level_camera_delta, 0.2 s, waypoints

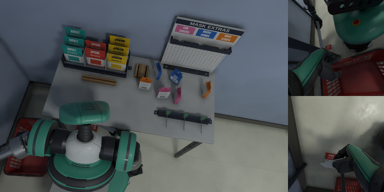R -32 1813 522, -73 39 56, 32 92 -23, 0, tips 15 41 123, 19 55 124, 3 55 124, -13 53 121, -27 54 109. L -501 1685 343, -26 97 -4, -95 -26 -20, 31, tips 15 -24 125, 21 -70 125, 4 -69 125, -12 -69 121, -28 -72 110. Base. Camera 2043, 12 91 40, 99 -13 0

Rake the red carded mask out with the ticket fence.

R500501504501499499501t503527486i500482491m501496498r501498500l500500500 L500500500500500500501t500500500i500500499m500500500l500500500 B500500500
